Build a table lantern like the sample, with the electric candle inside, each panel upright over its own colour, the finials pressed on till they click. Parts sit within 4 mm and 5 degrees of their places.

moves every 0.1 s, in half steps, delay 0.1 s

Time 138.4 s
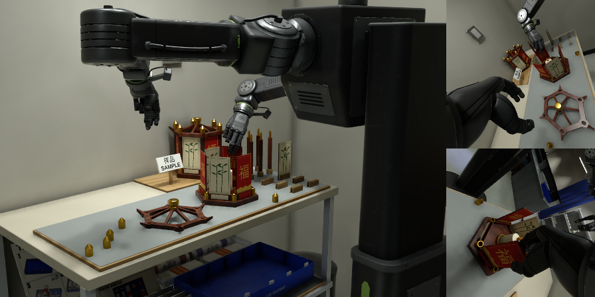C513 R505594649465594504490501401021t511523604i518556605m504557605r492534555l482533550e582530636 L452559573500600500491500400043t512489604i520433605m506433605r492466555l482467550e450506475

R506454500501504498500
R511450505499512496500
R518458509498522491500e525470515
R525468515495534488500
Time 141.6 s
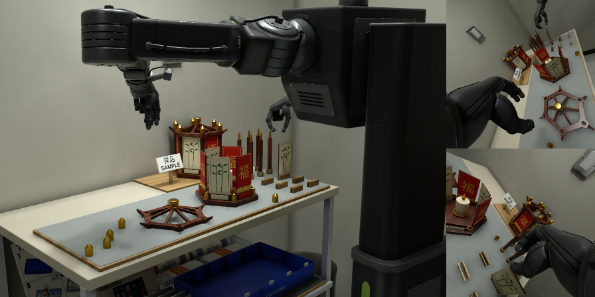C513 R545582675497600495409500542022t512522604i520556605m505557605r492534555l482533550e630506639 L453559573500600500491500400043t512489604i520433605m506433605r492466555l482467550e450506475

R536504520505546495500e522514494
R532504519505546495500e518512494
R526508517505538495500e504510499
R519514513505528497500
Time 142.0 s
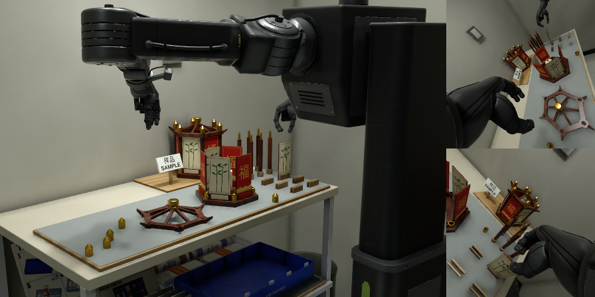C513 R551583679499600498423500564022t512522604i520556605m505557605r492534555l482533550e633508638 L453559573500600500491500400043t512489604i520433605m506433605r492466555l482467550e450505476

R512518507502516499500
hold
hold
hold
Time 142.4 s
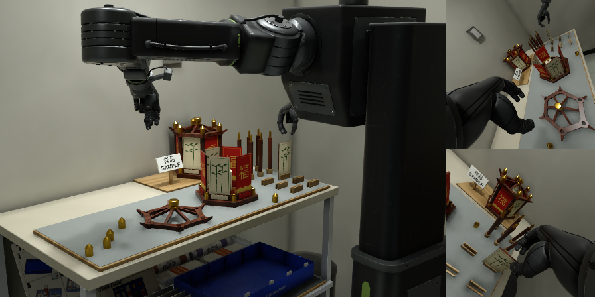C513 R553585681500600500430500571022t512522604i520556605m505557605r492534555l482533550e633509638 L453559573500600500491500400043t512489604i520433605m506433605r492466555l482467550e450505476

hold
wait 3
R495516503
R490532506
R488546507
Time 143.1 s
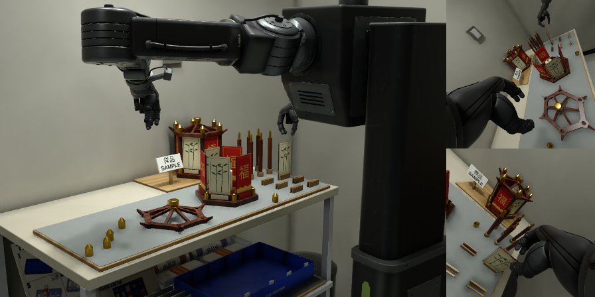C513 R552587681500600500430500571022t512522604i520556605m505557605r492534555l482533550e631510639 L453559573500600500491500400043t512489604i520433605m506433605r492466555l482467550e450505476

R490550506
R495548503
R498544499
R501530498
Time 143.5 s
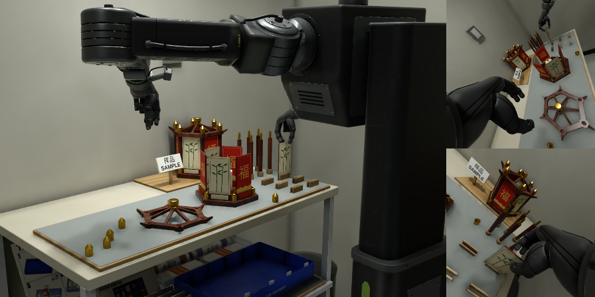C513 R551595682500600499430500571022t512522604i520556605m505557605r492534555l482533550e628514640 L453559573500600500491500400043t512489604i520433605m506433605r492466555l482467550e450505476

hold
hold
hold
hold
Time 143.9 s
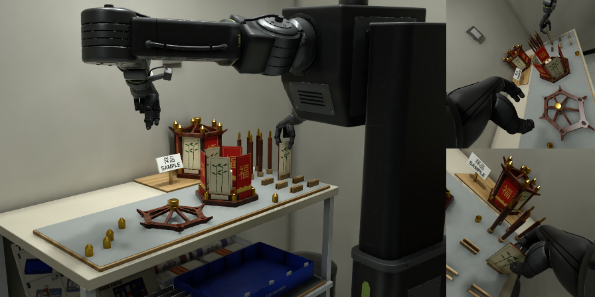C513 R551598682500600500430500571022t512522604i520556605m505557605r492534555l482533550e627515640 L453559573500600500491500400043t512489604i520433605m506433605r492466555l482467550e450505476

hold
Rt501505500i498498500m499497500
Ri499496499m499495498
Rt501506500i499496499m499495498
Rt501506500i500495499m499495498
Rt501507499m499496499
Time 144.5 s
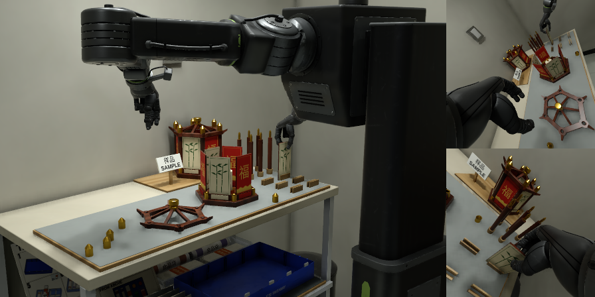C513 R551598682500600500430500571012t513528604i519553604m504552603r492534555l482533550e627515640 L453559573500600500491500400043t512489604i520433605m506433605r492466555l482467550e450505476

Rt501507499i499496499m499496499
Rt501508498i499496499m500496499
Rt501507499i499496499m500496499
Rt501508498m500496498
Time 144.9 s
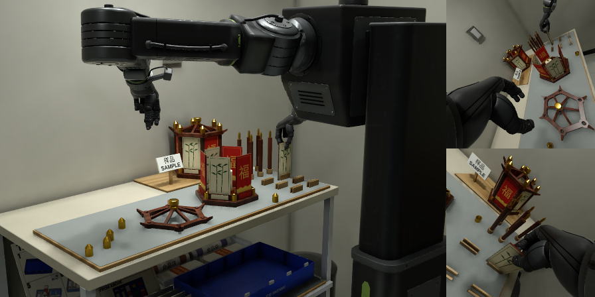C513 R551598682500600500430500571001t514534604i518548604m503548603r492534555l482533550e627515640 L453559573500600500491500400043t512489604i520433605m506433605r492466555l482467550e450505476

Rt500510497i500496499m500495498
Rt500512495
Rt500513494i500495498m501495497
hold
Ri500495498
R502488499
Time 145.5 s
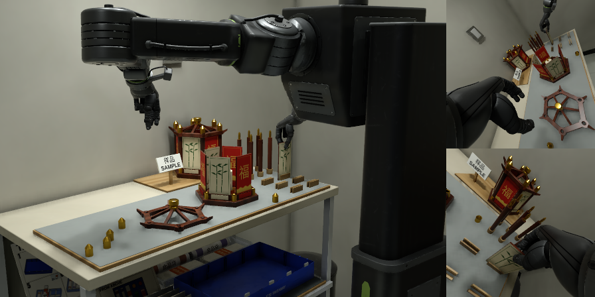C513 R551598682500600500430500571000t514536603i518548604m504548602r492534555l482533550e627515640 L453559573500600500491500400043t512489604i520433605m506433605r492466555l482467550e450505476

R501468498
R497454489502494501500e504472501
R488452474502484499500e506472500
R477462453502472499500e499476502
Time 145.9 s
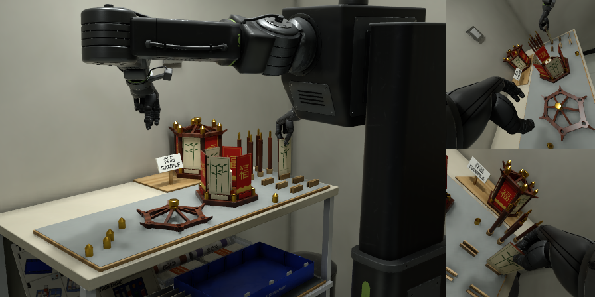C513 R550592681500600501428500569000t514536603i519548604m504548602r492534555l482533550e628512640 L453559573500600500491500400043t512489604i520433605m506433605r492466555l482467550e450505476

R466474435504462499500e495484503
R458482425504456499500
R454486417504452499500
R454486415504450499500
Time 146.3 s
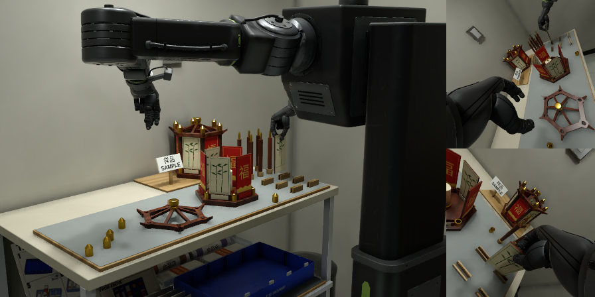C513 R544589670500600503414499551000t514536603i519548604m504548602r492534555l482533550e628510640 L453559573500600500491500400043t512489604i520433605m506433605r492466555l482467550e450505476

R454488415504448499500
R456488416507448498500
R456488418507450498500e471494507
R457488420504450499500e469496506
